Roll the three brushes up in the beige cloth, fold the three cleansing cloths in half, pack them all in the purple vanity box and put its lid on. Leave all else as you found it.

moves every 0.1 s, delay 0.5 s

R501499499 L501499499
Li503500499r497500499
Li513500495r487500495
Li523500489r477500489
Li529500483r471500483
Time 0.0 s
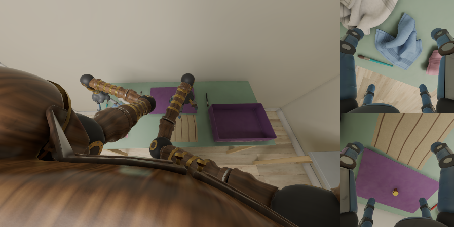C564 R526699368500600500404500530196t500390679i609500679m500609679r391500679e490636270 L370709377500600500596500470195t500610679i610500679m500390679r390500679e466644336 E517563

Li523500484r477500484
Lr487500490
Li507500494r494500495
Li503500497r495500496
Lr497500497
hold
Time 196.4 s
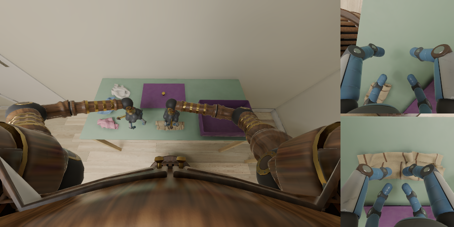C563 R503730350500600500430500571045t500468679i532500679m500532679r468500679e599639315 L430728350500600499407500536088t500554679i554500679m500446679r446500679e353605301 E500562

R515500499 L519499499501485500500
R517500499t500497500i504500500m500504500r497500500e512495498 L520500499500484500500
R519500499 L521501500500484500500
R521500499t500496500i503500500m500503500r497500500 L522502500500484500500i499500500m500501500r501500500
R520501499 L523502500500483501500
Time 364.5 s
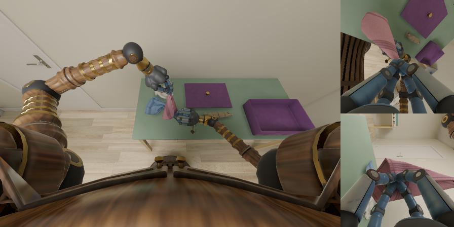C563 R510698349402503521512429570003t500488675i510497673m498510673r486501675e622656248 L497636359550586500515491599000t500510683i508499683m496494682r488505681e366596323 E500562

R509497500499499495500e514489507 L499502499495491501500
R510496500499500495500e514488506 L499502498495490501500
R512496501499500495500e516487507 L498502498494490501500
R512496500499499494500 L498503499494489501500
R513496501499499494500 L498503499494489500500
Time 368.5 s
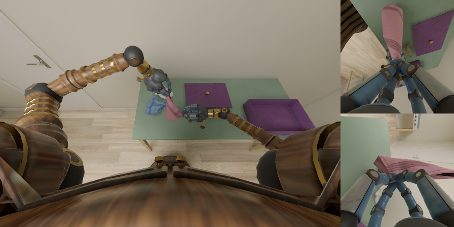C563 R526694351406531516491432573002t500488675i510498673m498510673r486501675e645634257 L494641359547588500463520591000t500510683i507499682m495494682r487505681e366599321 E500562

hold
hold
hold
hold
hold
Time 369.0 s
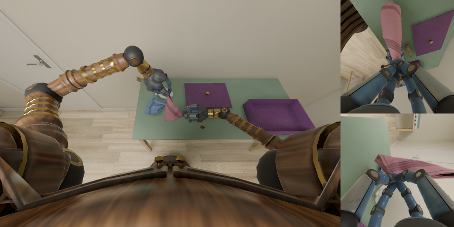C563 R526694351406531516491432573002t500488675i510498673m498510673r486501675e645634257 L494641359547588500463520591000t500510683i507499682m495494682r487505681e366599321 E500562

hold
hold
hold
hold
hold
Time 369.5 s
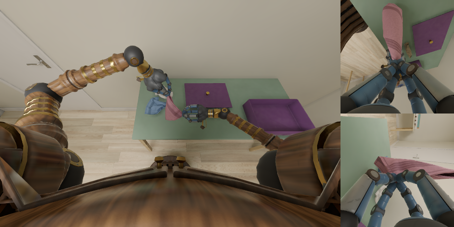C563 R526694351406531516491433573002t500488675i510498673m498509673r486501675e645634257 L494641359547588500463520591000t500510683i507499682m495494682r487505681e366599321 E500562

hold
hold
Ri483502489
Rr519500487
hold
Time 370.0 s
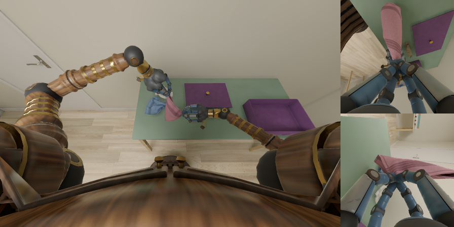C563 R526694351406531516491432573002t500488675i510497673m498509673r486501675e645634257 L494641359547588500463520591000t500510683i507499682m495494682r487505681e366599321 E500562

hold
hold
hold
R504497500499499496500 L498501499497494501500
R509495501499499493500 L497503499495488501500
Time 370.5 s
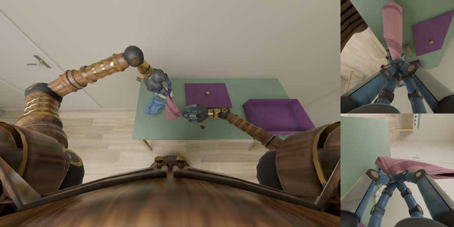C563 R526694351406531516491433573002t500488675i510498673m498510673r488500675e645634257 L494641359547588500463520591000t500510683i507499682m495494682r487505681e366599321 E500562

R511493502500499492500e517472520 L497505499494486501500
R510492502499498492500 L496506498494486502500
R510491503499498492500 L495506498493486502500
R510491503499498492500 L495506498493486501500
R510490502499498491500 L494506499494486501500
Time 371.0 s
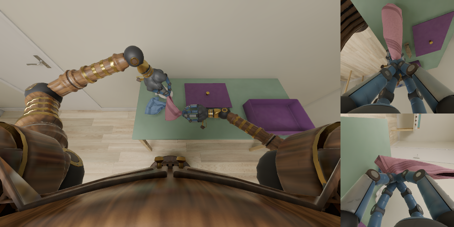C563 R527694351407533516489433574002t500488675i510498673m498510673r488499674e646632259 L494641359546589500459521589000t500510683i507499682m495494682r487505681e366599322 E500562

R511490502499498491500 L494506499494486502500
R510490502499498491500 L494506498493486502500
R510490502499498491500 L494507498493486502500e500502499
R509489502499498491500 L494507499494486502500e500502499
R508490503500499491500 L495507499494485502500e501504499
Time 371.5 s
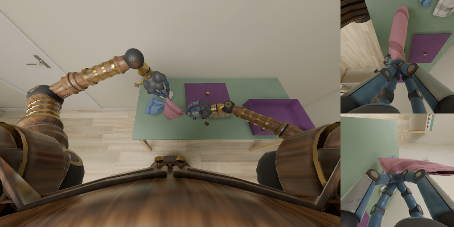C563 R533690353412547512477437574002t500488675i510498673m498510673r488499674e655616269 L492645359544590501437530572000t500510683i507499682m495494682r487505681e366601320 E500562

R507490502499498491500 L495507499493485502500e501505499
R506490502499498491500 L495507499493486502500e502505500
R504490502499498491500e495461528 L496507499493486502500e502505500
R503490501499498492500e492462528 L497507498494486501500e503505500
R503490501499499492500e490464526 L497507498494485502500
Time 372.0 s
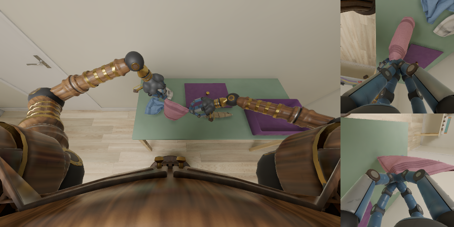C563 R539686354421561508464444574002t500488675i510498673m498509673r489499674e660596282 L489649359541591501420535548000t500510683i507499682m495494682r487505681e366603319 E500562

R502490501500499491500 L497507498495484502500
R502489501500498491500 L498507499495484502500
R502489501500498491500 L498508498495484502500
R501488501500499491500 L498508499494483502500
R501488501500499491500 L498508499494483502500
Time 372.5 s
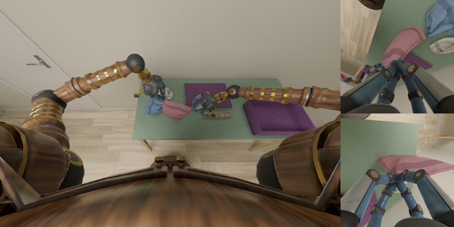C563 R543681356432573505453452574002t500488675i510498673m498509673r489499674e658574295 L487653358538593500409537519000t500510683i507499682m494495681r487505681e366606318 E500562

R501489500500498491500 L498508499495483502500
R501489500499498491500e483475516 L498508498495483502500
R501489501499499491500e485481513 L498508498495483502500
R500490501500499491500e486484512 L498508499495484503500
R500491500500499492500e487488511 L499507499495485502500
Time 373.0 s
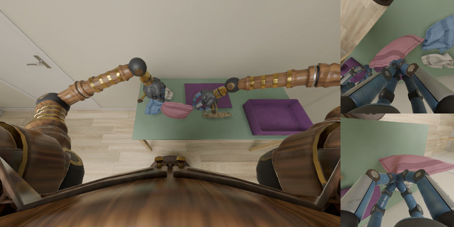C563 R545676357445583503444461573002t500488675i510498673m498509673r489499674e651553308 L486658358534594501407534486000t500510683i507498682m494495681r487506681e368610317 E500562

R501491500500499492500e489491509 L499506499495485502500
R500492500500499493500e492495507 L499505499495486502500
R500494500500499493500e493497507 L499503498496488502500
R500496499500499494500e493500507 L499502498497489501500
R499497499500499495500e495502506 L499501499497491501500
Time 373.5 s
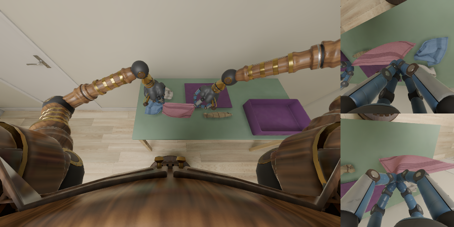C563 R546671358459591501437471572002t500488675i510498673m498509673r489499674e643538315 L485663358530596501415527454000t500510683i507498682m494495681r487506681e371615316 E500562

L499500499498495501500
hold
hold
hold
hold
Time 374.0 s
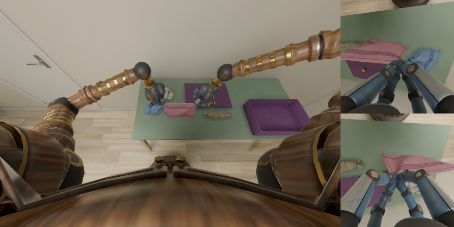C563 R547668358471596501432479571002t500488675i510498673m498509673r489499674e638534318 L485666358527596500429520433000t500510683i507498682m494495681r487506681e373618316 E500562

hold
R500499499500500499500
hold
hold
hold
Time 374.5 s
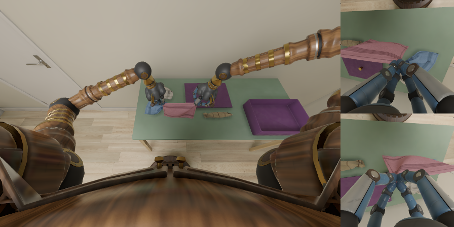C563 R547667358474596500432481570002t500488675i510498673m498509673r489499674e638534319 L485666358526597500432518429000t500510683i507498682m494495681r487506681e374618316 E500562

hold
hold
hold
hold
hold
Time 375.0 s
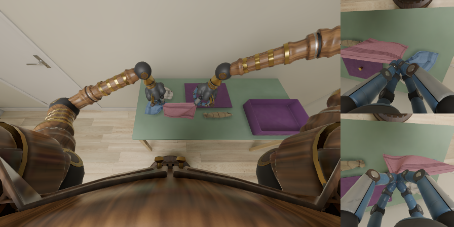C563 R547667358474597500431482570002t500488675i510498673m498509673r489499674e637534319 L485666358526597500432518429000t500510683i507498682m494495681r487506681e374618316 E500562

hold
hold
hold
hold
hold
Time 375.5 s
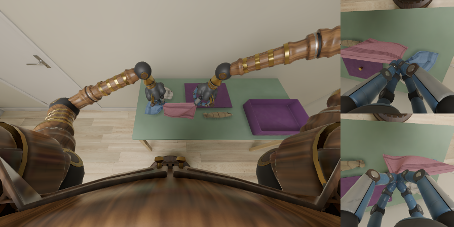C563 R547667358474597500431482570002t500488675i510498673m498509673r489499674e637534319 L485666358526597500432518429000t500510683i507498682m494495681r487506681e374618316 E500562

hold
hold
hold
hold
hold
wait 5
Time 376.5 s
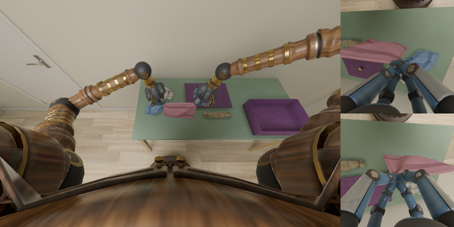C563 R547667358474597500431482570002t500488675i510498673m498509673r489499674e637534319 L485666358526597500432518429000t500510683i507498682m494495681r487506681e374618316 E500562

R501499497e505508498 L500500498
R502499495499500500500e510513495 L501500496
R503500492e509514495 L503500493499500500500
R504501491499499500500e510512494 L504500490
R506501489 L505501488499500500500
R507501487499500500500 L506501487499500500500
R508501485499500500500 L507502486498501500500e505501504
R508502484498499500500 L508502485e505501504
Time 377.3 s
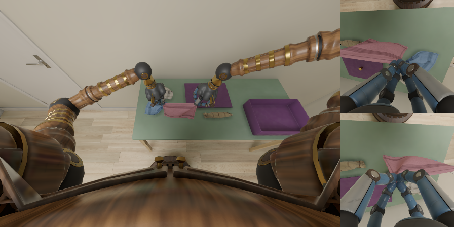C563 R548667357474597499432482571002t500488675i510498673m498509673r489499674e640537318 L486666358526597500432518429000t500510683i507498682m494495681r487506681e374618316 E500562

R509502485 L508501485499500500500
R509502485498500500500 L509502484498500500500
R508502485 L509503485
R508502485498500499500 L508503486498501500500
R508503487498499499500 L507502487
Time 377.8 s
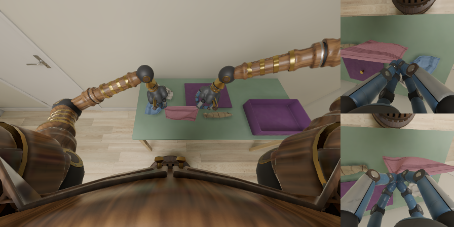C563 R551668352474596498431483570002t500488675i510498673m498509673r489499674e644539313 L489667352526596497431516429000t500510683i507498682m494495681r487506681e375620316 E500562

R507503489 L507502489498500500500
R507503491498500500500e501501498 L506503491498500500500
R506503493498500500500 L505503494498501500500
R505503496498499500500 L504504496
R505504498498499500500 L504504498498500500500
